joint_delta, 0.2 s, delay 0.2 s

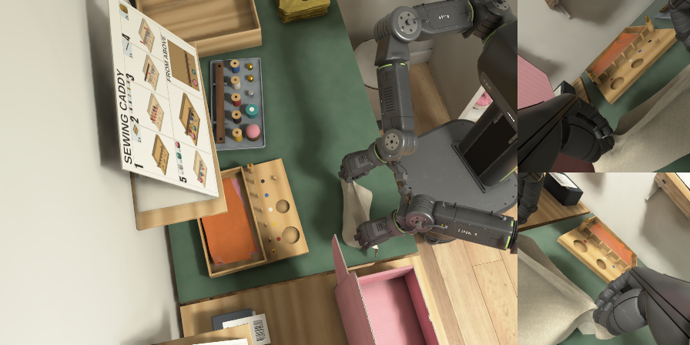R joints 109 10 -113 87 -109 73 -84, 592 5 112, 2 -1 -100, 97 -24 2, 1, tips 13 36 103, 18 48 105, 4 51 104, -11 46 102, -23 48 91. L joints 109 39 -116 89 79 -46 44, 635 163 112, 2 0 -100, -97 25 -2, 0, tips 14 -37 102, 18 -49 104, 4 -50 104, -11 -48 103, -23 -49 92. Torso joints 614. Base. Camera 990 364 1458, -12 -34 -93, -90 43 -4

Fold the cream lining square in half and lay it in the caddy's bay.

R562512490510558476447499t500505498i500496499m500499499r500500500l500500500 L543497512512516444530501t500496498i500503499m500500500r500500500 B500500500
